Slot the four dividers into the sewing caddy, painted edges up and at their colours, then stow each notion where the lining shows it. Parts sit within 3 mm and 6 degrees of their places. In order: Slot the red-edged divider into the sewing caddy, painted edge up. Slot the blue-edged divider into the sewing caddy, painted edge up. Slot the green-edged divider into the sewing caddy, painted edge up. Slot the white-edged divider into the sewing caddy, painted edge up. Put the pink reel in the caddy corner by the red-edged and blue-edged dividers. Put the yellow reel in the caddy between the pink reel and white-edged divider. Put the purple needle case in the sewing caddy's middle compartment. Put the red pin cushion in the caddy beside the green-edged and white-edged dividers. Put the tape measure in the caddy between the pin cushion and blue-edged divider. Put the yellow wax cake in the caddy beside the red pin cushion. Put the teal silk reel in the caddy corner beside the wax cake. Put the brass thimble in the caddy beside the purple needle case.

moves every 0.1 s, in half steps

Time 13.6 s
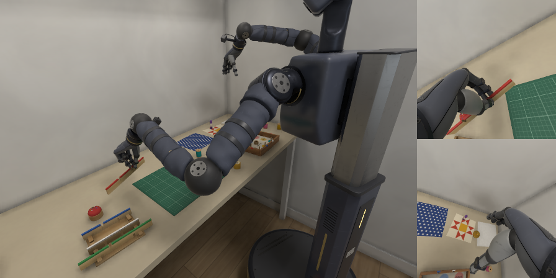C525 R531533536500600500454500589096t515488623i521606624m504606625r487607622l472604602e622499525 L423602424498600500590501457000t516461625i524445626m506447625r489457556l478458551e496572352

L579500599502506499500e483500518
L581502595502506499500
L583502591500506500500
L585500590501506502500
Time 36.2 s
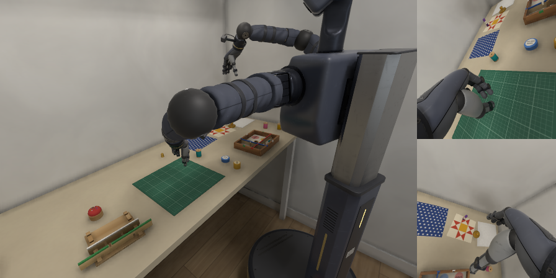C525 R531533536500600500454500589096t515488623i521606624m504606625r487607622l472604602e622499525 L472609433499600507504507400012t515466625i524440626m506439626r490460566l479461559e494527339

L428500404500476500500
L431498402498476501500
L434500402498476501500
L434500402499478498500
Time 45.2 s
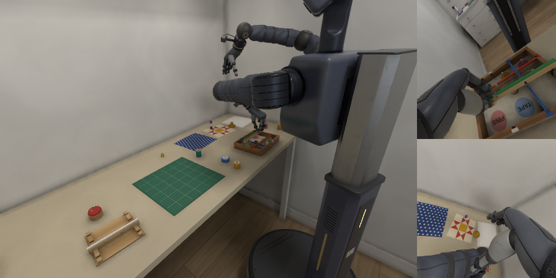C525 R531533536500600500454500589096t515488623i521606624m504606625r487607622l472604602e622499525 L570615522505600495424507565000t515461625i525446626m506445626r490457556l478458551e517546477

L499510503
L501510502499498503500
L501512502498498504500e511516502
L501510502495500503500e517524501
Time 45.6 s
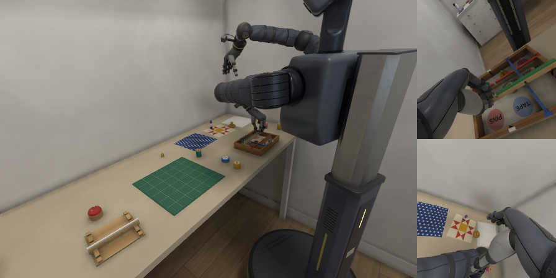C525 R531533536500600500454500589096t515488623i521606624m504606625r487607622l472604602e622499525 L570617522503600494423506563000t515461625i525446626m506445626r490457556l478458551e519548477

L504506502e514518500
L503506505500500500500e509514499
L501508502502500499500e501512497
L500508500503500498500e494512494
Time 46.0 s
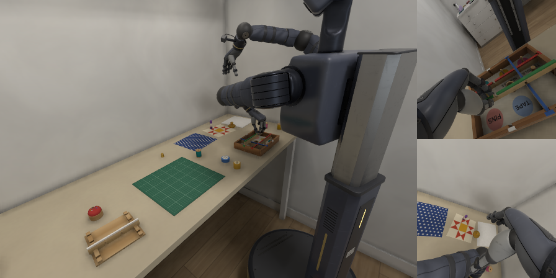C525 R531533536500600500454500589096t515488623i521606624m504606625r487607622l472604602e622499525 L570619523503600492423507564000t516461625i525446626m506445626r490457556l478458551e521552477

L499510498503500498500e492516491
L499510498503500498500e493514493
L499510498503500498500e494512494
L499510498e497512495
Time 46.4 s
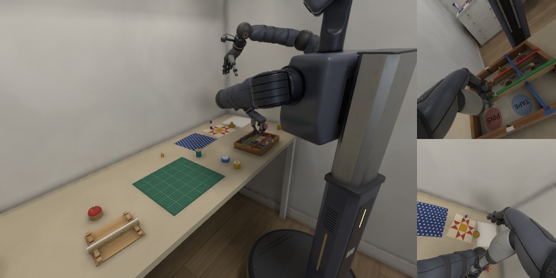C525 R531533536500600500454500589096t515488623i521606624m504606625r487607622l472604602e622499525 L570621523504600495423507564000t515461625i525446626m506445626r490457556l478458551e519555476

L499510498
L500510500
L501510502
L500510500
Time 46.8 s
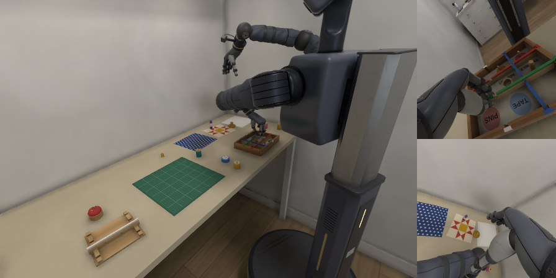C525 R531533536500600500454500589096t515488623i521606624m504606625r487607622l472604602e622499525 L570623523505600495423507564000t515461625i525446626m506445626r490457556l478458551e520557475

L499508498
L500508500
L500504500
hold
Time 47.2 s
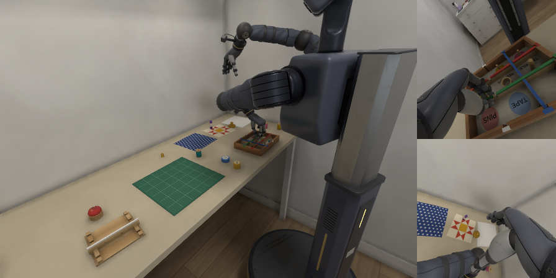C525 R531533536500600500454500589096t515488623i521606624m504606625r487607622l472604602e622499525 L570624522505600495423507564000t515461625i525446626m506445626r490457556l478458551e521557475

hold
R516500499500498500500 L500502500t501489497i498506498m500505498
R534498494500494500500 L500500500t500496499i499502499m500502499
R567494490500490500500 Lt500501500i500499500m500499500
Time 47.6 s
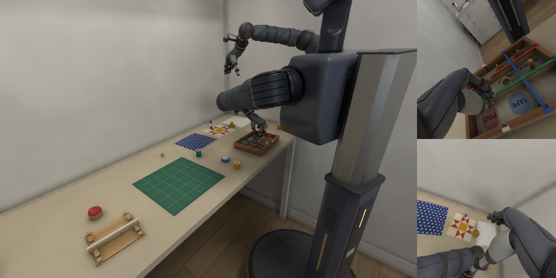C525 R534533535500600500452500588096t515488623i521606624m504606625r487607622l472604602e626499526 L570624522505600495423507564001t515461625i524446626m506445626r490457556l478458551e520557475

R593494485500488500500 L500498500t500502500i500498500m500498500
R605498482500486500500 L500486500t500503500i500497500m500497500
R601502482499484498500 L499472498t500504500i500496500m500496500
R575504487499488498500 L493452493500496500500t500505500i500495500m500495500r500502504l500502504
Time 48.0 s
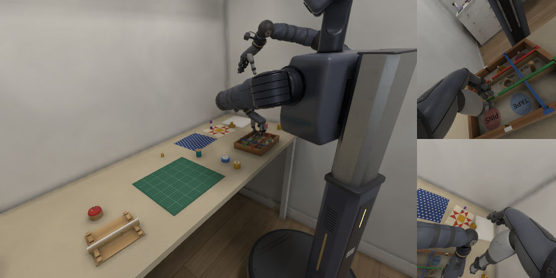C525 R556533531500600501443499582096t515488623i521606624m504606625r487607622l472604602e647501530 L570621522504600495423506564007t515464625i524442626m506442626r490457556l478458551e519556475

R546504489499494498500 L484438482500490500500r500501504l500501503
R518504495499496498500 L463444462500478500500r500502507l501502506e410470461
L445462441499466498500i499499500l501501503e385476434
R496500498 L430482422499458498500r500500504l500500502e376490405
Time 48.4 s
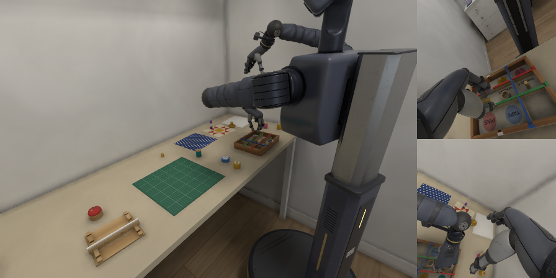C525 R562533530500600500440500580096t515488623i521606624m504606625r487607622l472604602e654502531 L563610515505600496414506551014t515468625i524439626m506438626r490460562l479461556e500550467

L423494412501454497500r500500502l500500502e378494383
L423500407499452498500r500500502e392490372
L423500407500452500500r500500502
L422500410500452500500r500500502l500500502
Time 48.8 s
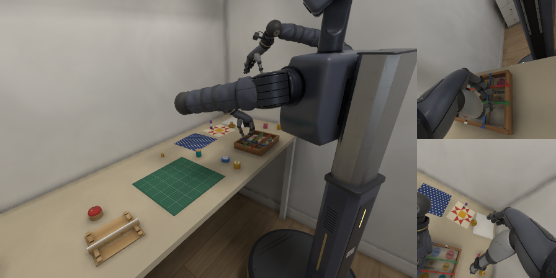C525 R562533530500600500440500580096t515488623i521606624m504606625r487607622l472604602e654502531 L545610495506600499402506516015t515468625i523439626m506438626r490459565l478461558e476548439

L422500410499452498500
L419500409499450498500
L419500409498450501500e475468342
L421500408498452501500l501500500e494464344
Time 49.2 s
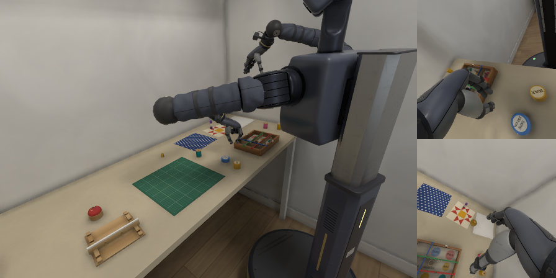C525 R562533530500600500440500580096t515488623i521606624m504606625r487607622l472604602e654502531 L527609475506600501403507478015t515468625i523439626m506438626r490459566l478461559e466543404

L422500410500452500500e512466346
L422502410500452500500
L419502409497452499500
L419500409497452499500
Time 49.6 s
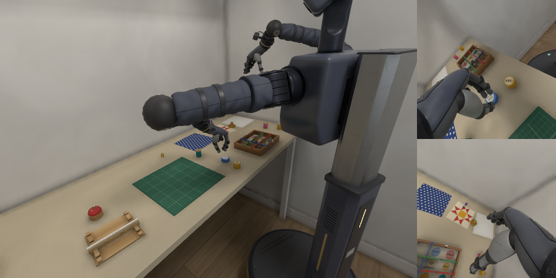C525 R562533530500600500440500580096t515488623i521606624m504606625r487607622l472604602e654502531 L512610458506600504415507448015t515468625i523439626m506438626r490459566l479460559e471535371

L420500411500452500500
L420500411500452500500e568456396
L420500411498450501500e572466410
L420500411498450501500e575472420
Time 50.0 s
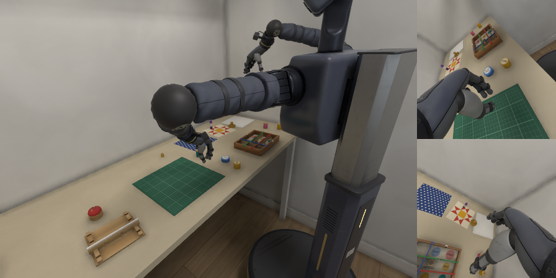C525 R562533530500600500440500580096t515488623i521606624m504606625r487607622l472604602e654502531 L492609436504600506444507417015t515468625i523439626m506438626r490459566l479460559e486525347

L422500410498452501500
L422500410500452500500
L423500412500452500500
L421502413498452501500
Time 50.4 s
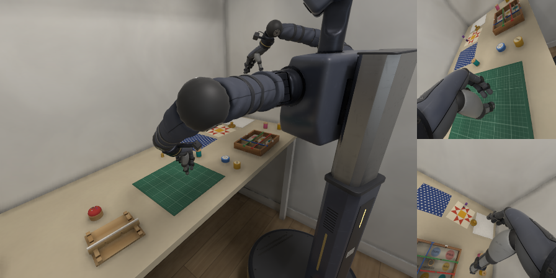C525 R562533530500600500440500580096t515488623i521606624m504606625r487607622l472604602e653502531 L474609416502600507478507403015t515468625i523439626m506438626r490459566l479460559e501522334

L421502413498452501500
L422500410498450501500
L422500410498450501500
L421500413500452500500
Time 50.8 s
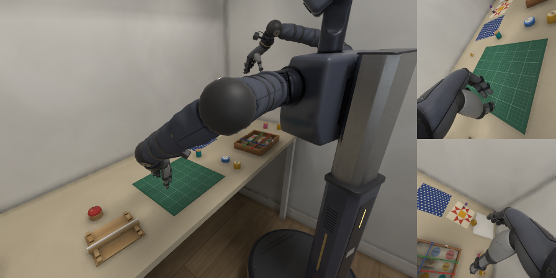C525 R562533530500600500440500580096t515488623i521606624m504606625r487607622l472604602e653502531 L456610397499600506516506402015t515468625i523439626m506438626r490459566l479460559e511522329

L421500413500452500500
L421500413498452501500e509496496
L423500412498452501500e498496501
L431506421498456501500
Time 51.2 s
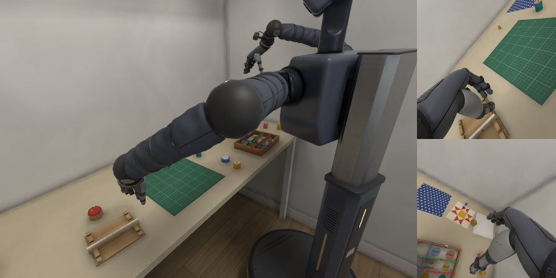C525 R562533530500600500440500580096t515488623i521606624m504606625r487607622l472604602e653502531 L439610377498600506551506414015t515468625i523439626m506438626r490459566l479460559e513523328

L443514435498464501500e497520499
L462528456498476501500
L479540478498486501500
L490538492
